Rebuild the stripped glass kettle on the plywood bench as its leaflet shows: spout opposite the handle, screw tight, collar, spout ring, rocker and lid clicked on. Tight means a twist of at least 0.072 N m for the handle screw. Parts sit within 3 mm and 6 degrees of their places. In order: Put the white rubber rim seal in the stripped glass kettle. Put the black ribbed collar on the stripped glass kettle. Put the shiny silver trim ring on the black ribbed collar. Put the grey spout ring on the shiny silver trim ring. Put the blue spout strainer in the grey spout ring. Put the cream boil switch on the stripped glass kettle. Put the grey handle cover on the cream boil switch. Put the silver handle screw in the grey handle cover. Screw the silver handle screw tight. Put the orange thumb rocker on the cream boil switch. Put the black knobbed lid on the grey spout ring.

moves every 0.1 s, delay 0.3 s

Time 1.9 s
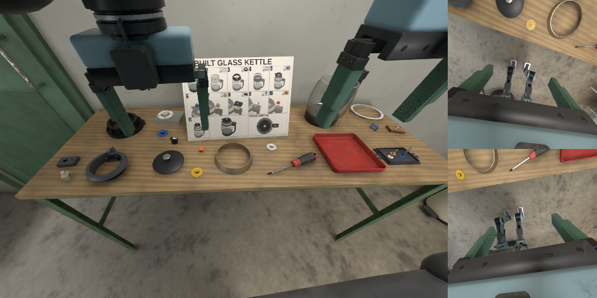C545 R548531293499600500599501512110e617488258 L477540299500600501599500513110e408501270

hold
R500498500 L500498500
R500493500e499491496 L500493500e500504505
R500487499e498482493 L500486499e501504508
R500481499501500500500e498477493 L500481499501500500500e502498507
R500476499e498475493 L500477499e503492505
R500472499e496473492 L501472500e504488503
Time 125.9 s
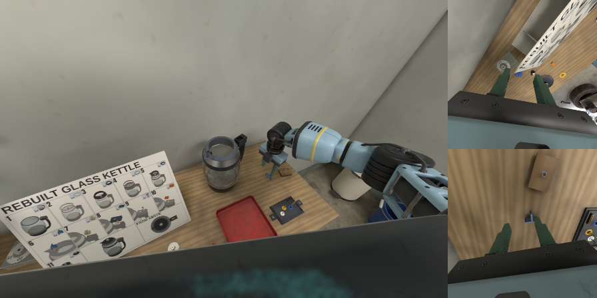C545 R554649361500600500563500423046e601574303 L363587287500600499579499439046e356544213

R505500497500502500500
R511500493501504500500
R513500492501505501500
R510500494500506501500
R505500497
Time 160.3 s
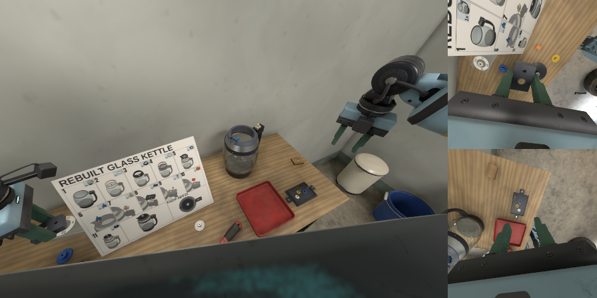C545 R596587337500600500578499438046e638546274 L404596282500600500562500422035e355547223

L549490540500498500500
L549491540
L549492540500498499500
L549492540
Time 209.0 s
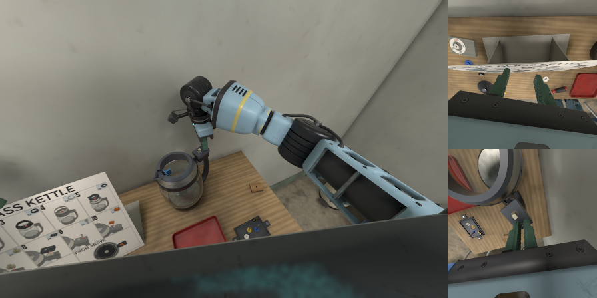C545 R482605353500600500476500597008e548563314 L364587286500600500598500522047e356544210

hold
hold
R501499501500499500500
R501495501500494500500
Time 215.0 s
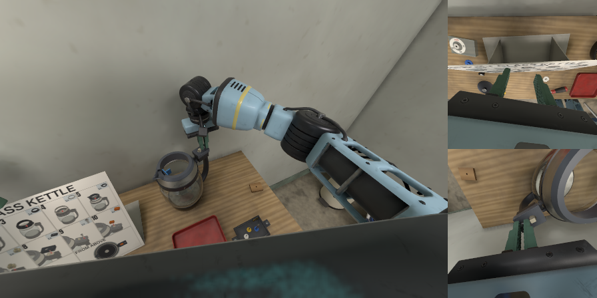C545 R482605353500600500409500459007e549558316 L364587286500600500598500522047e356544211

hold
R500500500500507500500
R500501500501522500500
R500501500501537500500
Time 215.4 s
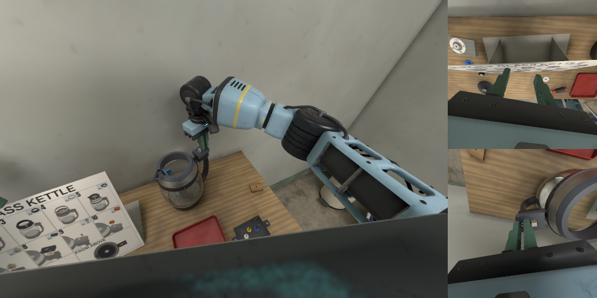C545 R482605353500600500433500426007e549557316 L364587286500600500598500522047e356544210

R500501500501548501500
R500501500500554501500
R500501500500557501500
R500501500500557500500
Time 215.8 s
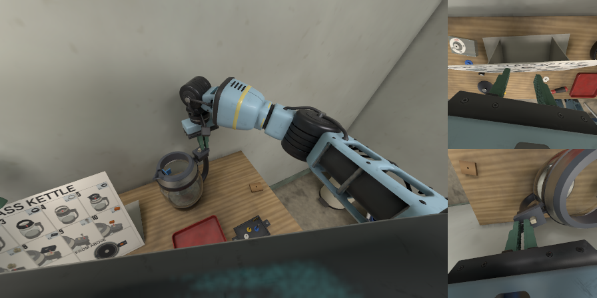C545 R482605353500600501406500466007e549558316 L364587286500600500598500522047e356544211

R500500500500557500500
R500500500500550501500e497508498
R500500500500490500500
hold
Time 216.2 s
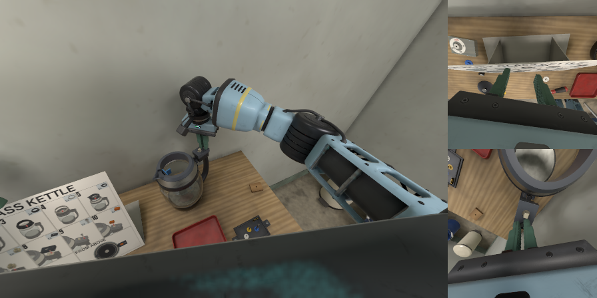C545 R482605353500600500407500538008e549560315 L364587286500600500598500522047e356544211

hold
hold
hold
R500500500500511500500
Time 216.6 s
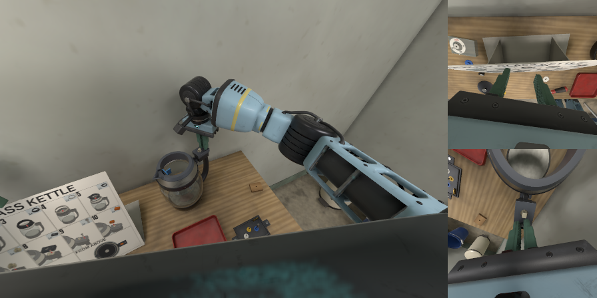C545 R482605353500600500408500539007e548561315 L364588286500600500598500522047e356544211

R500500500500523500500
R500500500500533500500
R500500500500498500500
hold
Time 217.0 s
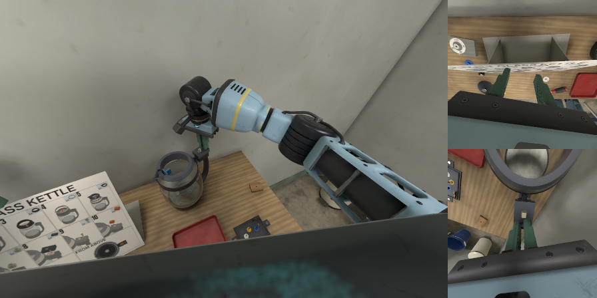C545 R482605353500600500413500549008e548561315 L364588286500600500598500522047e356544211

hold
hold
hold
R500500500500500500510
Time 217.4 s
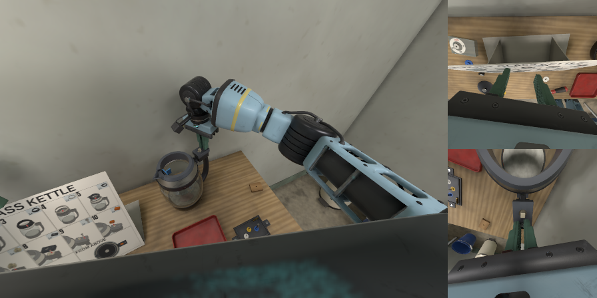C545 R482605353500600500415500552008e548561315 L364588286500600500598500522047e356544211

R500500500500500500508
R500499500
R502489500 L499499494
R505476499500500500540 L498498486
R519468494500501500540e522481506 L497505473500499500500
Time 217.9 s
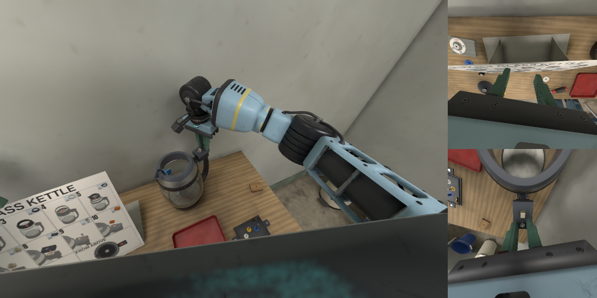C545 R482605353500600500415500552016e548561315 L364588286500600500598500522047e356544211

R535468489500503500540e542474508 L496517461500498500500
R550475486500505500540e558471505 L495527454500497500500
R557482483499505500530e563479500 L495533452500496500500
R560488482499506500500e564483494 L494536453500496500500
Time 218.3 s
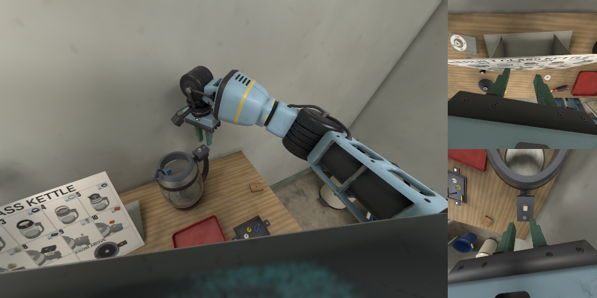C545 R488595352500600500415500553043e558553317 L363589278500600500597500522047e358541199

R561492482499507500500e563488488 L495538455500495500500
R562493483499507500500 L495539457500495500500
R562495482499507500500 L495541458500495500500e516495474
R562498482499507499500 L495544461500496500500e513498480
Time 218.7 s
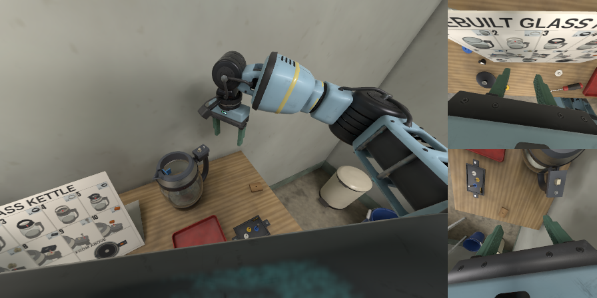C545 R508588346500600501419499559080e578547317 L361602260500600500596500527047e363537184

R562498482499508499500 L496546464500496500500e509499487
R561499482499508500500 L496549468500496500500e503502495
R561500482499508500500 L496551473500496500500e497506502
R561501482499507500500 L497549481500497500500e492510510
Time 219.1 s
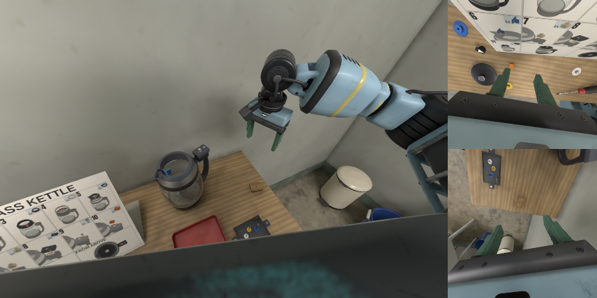C545 R534585338500600501426499567080e603545308 L359620242500600500594500534047e370535173

R561501482499506499500 L498545488e489512515
R561502482499506499500 L499536494500499501500e490511515
R560502483499506500500 L500525498e492509513
R557504484499505500500 L500513499e496505508
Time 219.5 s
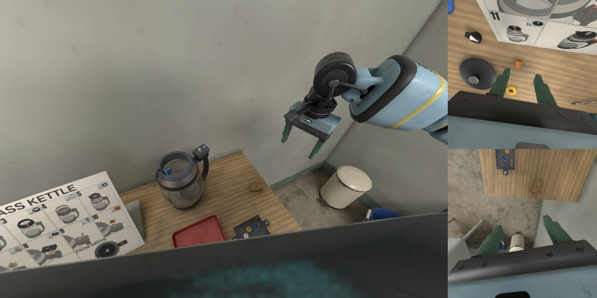C545 R560585331499600501434499575080e625546292 L357642231501600500592499539047e369537174

R552503485500503499500 L500504500e499502503
R539505488500502499500 Le500501500
R526504492
R513504497
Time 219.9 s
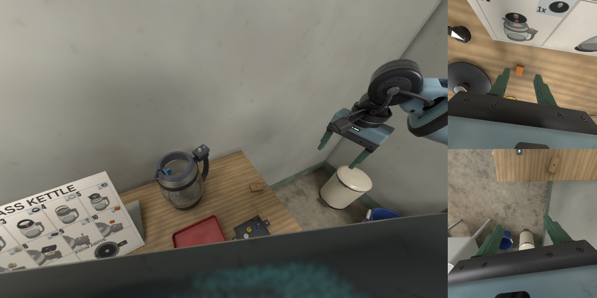C545 R586586324499600500440500580080e639546270 L357653229500600500592500540047e366541179

hold
R501500500
hold
R500500500
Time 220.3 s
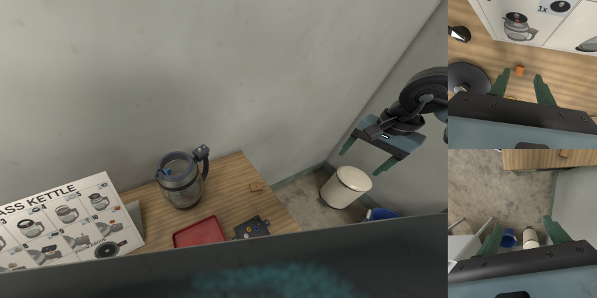C545 R598588320500600500441500581080e644545259 L357653229500600500592500540047e366541179

hold
hold
hold
hold
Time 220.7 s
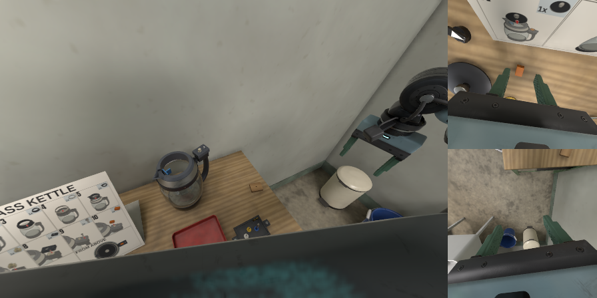C545 R599588320500600500441500581080e644545259 L357653229500600500592500540047e366541179

L500501500500500500486
L498502499500501499500
L497504499
R499500501 L497505499499502500500
L498505499
L499505499500501500500
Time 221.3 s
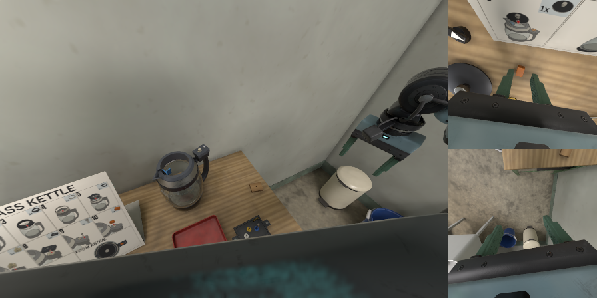C545 R598588320500600500441500581080e644545259 L357654229500600500592500539033e365541179

L499505499
L500506500
L500506500
L500506500
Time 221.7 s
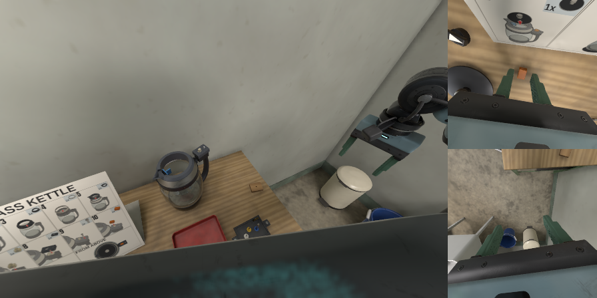C545 R598588320500600500441500581080e644545259 L356656229500600500593500538033e364542181

L500506500
L500505500
L500505500
L500506500
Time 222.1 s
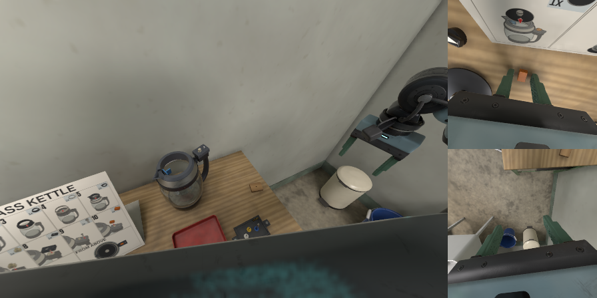C545 R598588320500600500441500581080e644545259 L356659229500600500593500538033e363543183

L500506500
L500500500
hold
hold
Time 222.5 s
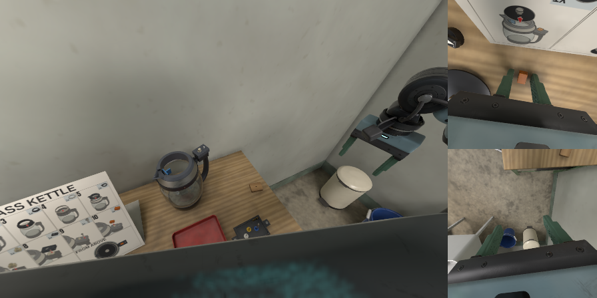C545 R598588320500600500441500581080e643545259 L356660229500600500593500538033e363543184

hold
hold
hold
hold
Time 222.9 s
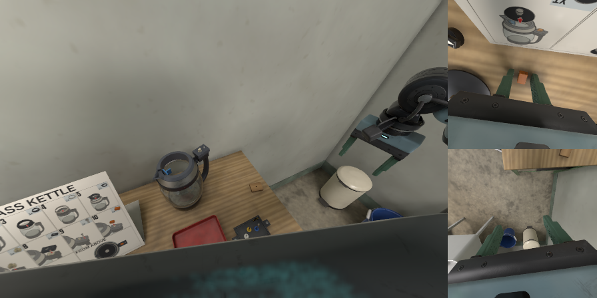C545 R598588320500600500441500581080e644545259 L356660229500600500593500538033e363543184

L500499500500500500466
hold
hold
hold
hold
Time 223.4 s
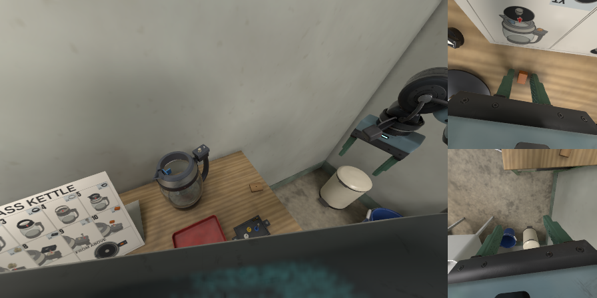C545 R598588320500600500441500581080e644545259 L356660229500600500593500538025e363543184

hold
L501483502
L503465505500501500500
L509453513500504500500e513486477
L516449522500507500500e510489484
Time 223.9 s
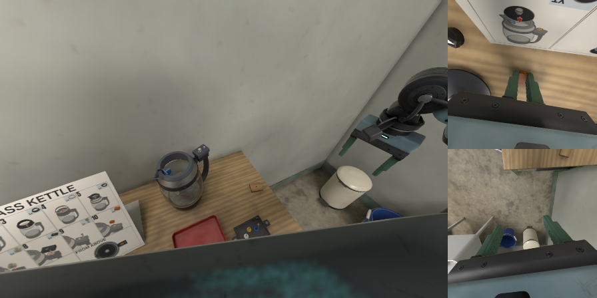C545 R598588320500600500441500581080e644545259 L356659229500600500593500538015e363543184

L523450531499509500500e504493495
L528455536499510499500e497498505
L532461541500510499500e491503515
L535464543500511500500e486507524
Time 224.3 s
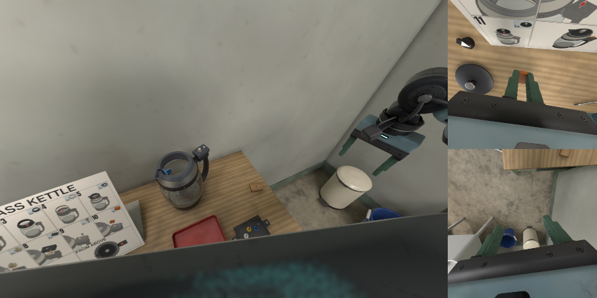C545 R598588320500600500441500581080e643545260 L362636238500600500596500529015e368537176

L537468544500512500500e483511534
L538471545500513500500e482514542
L540474546500514499500
L541475546500514499500
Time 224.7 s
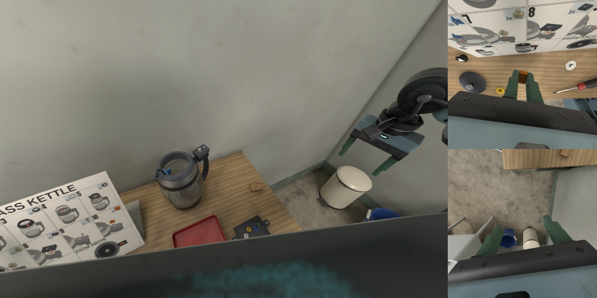C545 R598588320500600500441500581080e643545260 L376621255500600500599500513015e363540185

L541476546500514500500
L542479545500514500500
L543480545500515499500
L543481545500515499500
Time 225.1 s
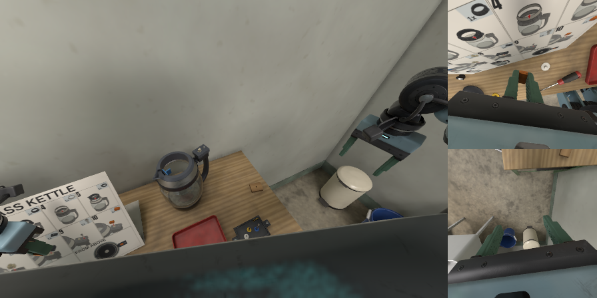C545 R598587320500600500441500581080e644545259 L391611272500600499600500495015e357544202

L544482544501515500500e513503570
L545483543501514500500e520499569
L546483544500514500500e526498567
L547485543500514499500e531498563
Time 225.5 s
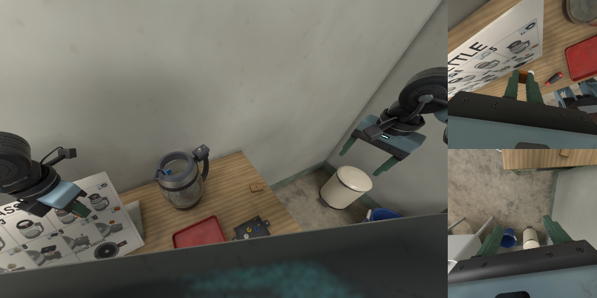C545 R598588320500600500441500581080e644545259 L409602291500600499596500473015e356549232

L547485543501514499500
L547487542501513500500
L548487541501512500500
L549488541500512500500
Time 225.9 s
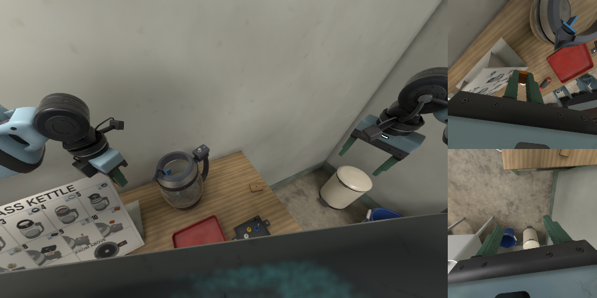C545 R598588320500600500441500581080e644545259 L432594313500600499587499451015e371548267

L550490540500511500500
L551492540501510499500e552492535
L551494539501509499500e554491530
L550498537501507500500e556494525
